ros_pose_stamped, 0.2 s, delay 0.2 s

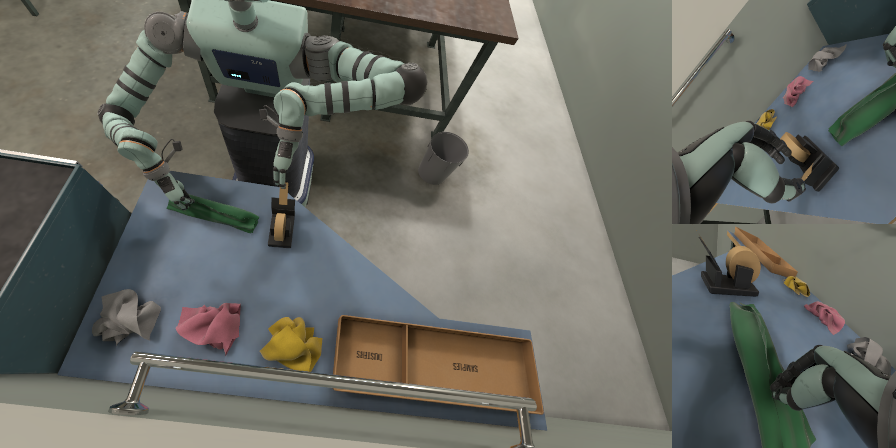R 542 -105 32, -20 18 -96, 86 50 -9, 0, tips 11 38 103, 18 42 105, 3 42 104. L 489 171 158, 4 -1 -100, -100 0 -4, 31, tips 12 -17 104, 18 -61 105, 3 -62 105. Base. Camera 961 297 875, -44 5 -90, -12 99 11
right_pose: {position: {x: 0.5424, y: -0.1054, z: 0.0324}, orientation: {x: -0.501, y: -0.855, z: -0.025, w: 0.134}}
right_gripper: {position: 0.0000}
right_thumb: {thumb_x: 0.0115, thumb_y: 0.0384, thumb_z: 0.1032}
right_index: {index_x: 0.0180, index_y: 0.0425, index_z: 0.1050}
right_middle: {middle_x: 0.0033, middle_y: 0.0422, middle_z: 0.1037}
left_pose: {position: {x: 0.4885, y: 0.1714, z: 0.1584}, orientation: {x: -0.707, y: 0.707, z: -0.016, w: 0.012}}
left_gripper: {position: 0.0314}
left_thumb: {thumb_x: 0.0124, thumb_y: -0.0174, thumb_z: 0.1043}
left_index: {index_x: 0.0180, index_y: -0.0613, index_z: 0.1051}
left_middle: {middle_x: 0.0031, middle_y: -0.0615, middle_z: 0.1050}
base: {forward: 0.0000, left: 0.0000, turn_left: 0.000}

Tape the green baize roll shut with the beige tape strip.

right_pose: {position: {x: 0.5422, y: -0.1053, z: 0.0312}, orientation: {x: -0.501, y: -0.855, z: -0.025, w: 0.134}}
right_gripper: {position: 0.0002}
right_thumb: {thumb_x: 0.0139, thumb_y: 0.0475, thumb_z: 0.0996}
right_index: {index_x: 0.0169, index_y: 0.0347, index_z: 0.1016}
right_middle: {middle_x: 0.0035, middle_y: 0.0400, middle_z: 0.1027}
left_pose: {position: {x: 0.4893, y: 0.1743, z: 0.1384}, orientation: {x: -0.722, y: 0.692, z: -0.018, w: 0.015}}
left_gripper: {position: 0.0310}
left_thumb: {thumb_x: 0.0134, thumb_y: -0.0175, thumb_z: 0.1043}
left_index: {index_x: 0.0180, index_y: -0.0623, index_z: 0.1051}
left_middle: {middle_x: 0.0041, middle_y: -0.0615, middle_z: 0.1050}
